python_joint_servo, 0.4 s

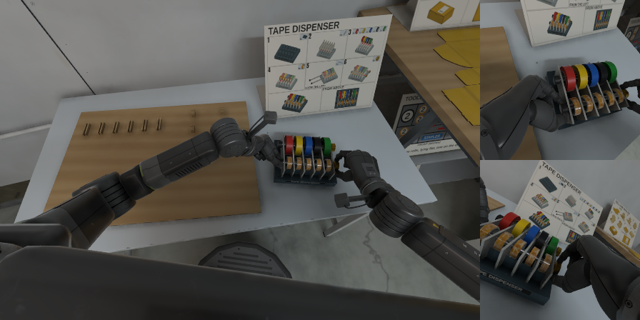R joints -3 58 -33 125 -16 -39 78, 414 -242 63, 44 16 -88, 89 3 45, 10, tips 15 29 125, 16 64 125, 6 43 70, -10 40 61, -21 40 55. L joints 35 21 -57 104 37 -65 86, 407 -67 62, -26 -68 -69, -92 -5 39, 7, tips 15 -32 124, 15 -63 125, 7 -43 70, -10 -40 63, -21 -40 56. Torso joints 297. Base. Head 7 58. Camera 76 6 621, 50 7 -86, 12 -99 -1
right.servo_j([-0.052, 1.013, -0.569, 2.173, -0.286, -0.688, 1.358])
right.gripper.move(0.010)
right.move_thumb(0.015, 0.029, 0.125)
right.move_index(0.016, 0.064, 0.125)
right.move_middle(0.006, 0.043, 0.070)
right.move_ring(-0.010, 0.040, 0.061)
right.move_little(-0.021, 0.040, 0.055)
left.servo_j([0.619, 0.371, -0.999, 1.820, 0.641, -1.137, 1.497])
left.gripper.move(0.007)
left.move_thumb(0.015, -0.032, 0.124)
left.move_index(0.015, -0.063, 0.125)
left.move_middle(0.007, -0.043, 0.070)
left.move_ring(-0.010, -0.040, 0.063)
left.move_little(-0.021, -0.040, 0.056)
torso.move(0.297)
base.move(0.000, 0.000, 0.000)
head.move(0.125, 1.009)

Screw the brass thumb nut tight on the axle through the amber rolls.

right.servo_j([0.469, 1.044, -0.802, 2.093, 0.615, -1.075, 0.954])
right.gripper.move(0.000)
right.move_thumb(0.017, 0.045, 0.120)
right.move_index(0.017, 0.053, 0.122)
right.move_middle(0.006, 0.043, 0.065)
right.move_ring(-0.010, 0.041, 0.057)
right.move_little(-0.021, 0.040, 0.052)
left.servo_j([0.370, 0.393, -1.030, 1.951, -0.094, -0.850, 1.528])
left.gripper.move(0.000)
left.move_thumb(0.016, -0.045, 0.120)
left.move_index(0.017, -0.049, 0.121)
left.move_middle(0.007, -0.043, 0.065)
left.move_ring(-0.010, -0.041, 0.058)
left.move_little(-0.021, -0.041, 0.053)
head.move(0.122, 1.008)
